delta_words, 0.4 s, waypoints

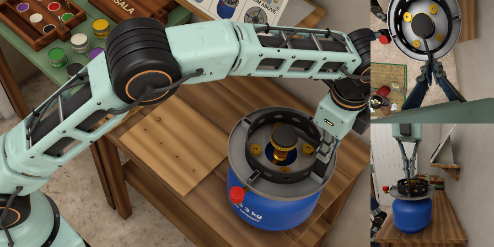R 264 891 544, -1 100 0, 70 0 72, 4. Camera 1214, -2 82 57, 100 2 0

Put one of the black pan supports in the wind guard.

R left 1 down 9 close 4
